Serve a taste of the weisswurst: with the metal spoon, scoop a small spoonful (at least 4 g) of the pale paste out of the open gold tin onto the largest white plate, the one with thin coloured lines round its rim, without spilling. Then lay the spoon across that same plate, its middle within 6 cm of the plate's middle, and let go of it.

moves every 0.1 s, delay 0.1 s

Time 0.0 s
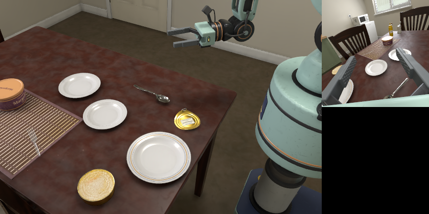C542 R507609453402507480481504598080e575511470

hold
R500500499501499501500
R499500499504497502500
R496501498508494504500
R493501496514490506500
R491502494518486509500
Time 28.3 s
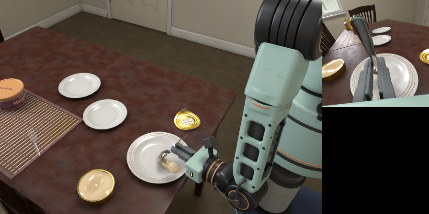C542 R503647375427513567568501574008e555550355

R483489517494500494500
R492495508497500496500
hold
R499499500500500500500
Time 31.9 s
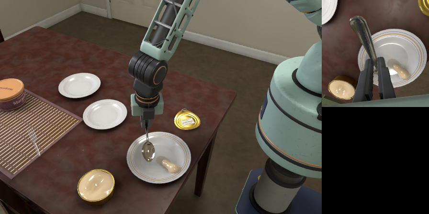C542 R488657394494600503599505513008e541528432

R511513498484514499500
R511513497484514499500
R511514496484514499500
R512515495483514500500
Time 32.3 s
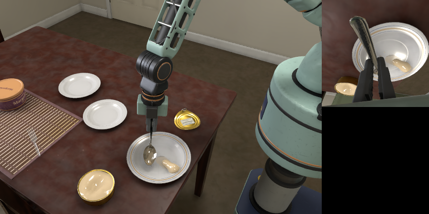C542 R492662393495599486600505496008e542531443

R511515493483513500500
R511515493484512500500
R507516494487509500500
R504517495489506501500
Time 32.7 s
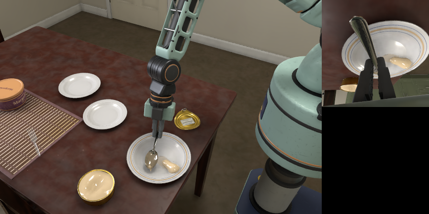C542 R496668391491594466598502478008e542538455

R502515496492502501500
R501511498495501501500
hold
R500502499
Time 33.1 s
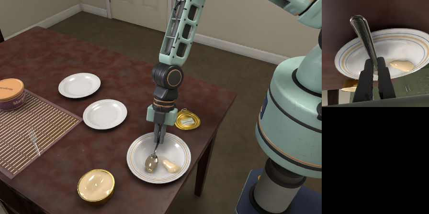C542 R497674390488589456596500473008e541546462

hold
hold
hold
R500500500500500500511
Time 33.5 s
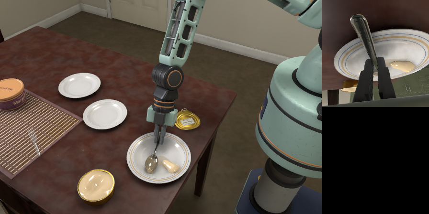C542 R497674389488589456596500473008e541546462

hold
hold
hold
R501498500
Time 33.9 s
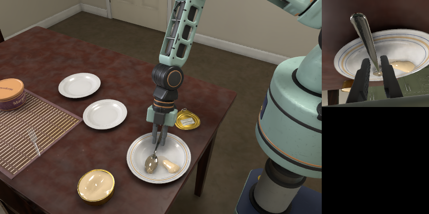C542 R497674389488589456596500473019e541546462

R501495501
R501489501
R501481501
R503473501500500500540
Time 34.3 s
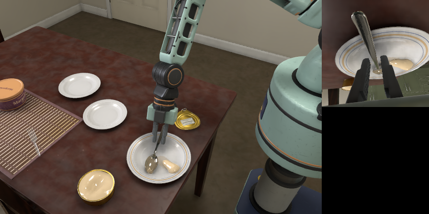C542 R497673390488589456596500473019e541545462

R508466502500499500540
R513461503500499500540
R518458503500500500540
R520458503500500500540
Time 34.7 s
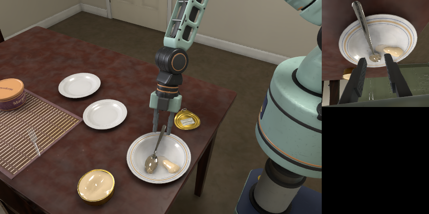C542 R500661391488589456596500473032e548536465

R518462503500500500523
R515469502
R511479501
R507488500
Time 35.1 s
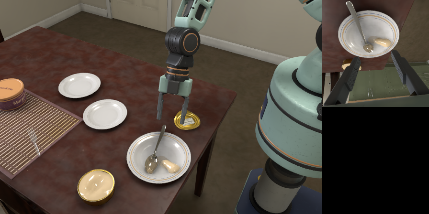C542 R506646392487589456596500473059e558525467

R503495500
hold
hold
hold
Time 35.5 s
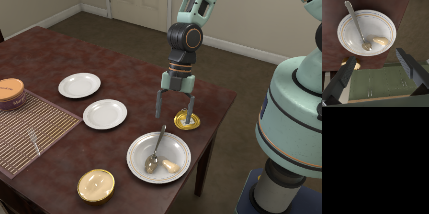C542 R508643392487589456596500473080e560522468

hold
hold
hold
hold
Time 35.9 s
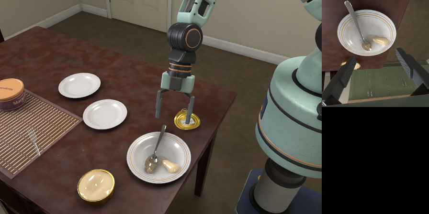C542 R508643392488589456596500473080e560523468

hold
hold
hold
hold
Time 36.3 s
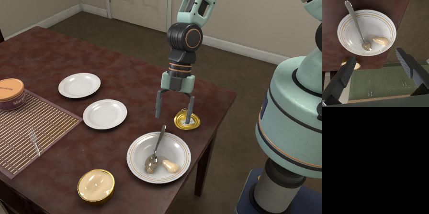C542 R508643392488589456596500473080e560523468

hold
hold
hold
hold
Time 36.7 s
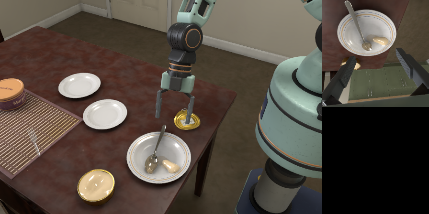C542 R508643392488589456596500473080e560523468

hold
hold
hold
hold
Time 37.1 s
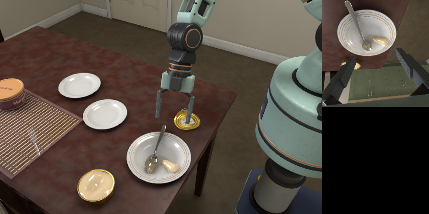C542 R508643392488589456596500473080e560523468

done
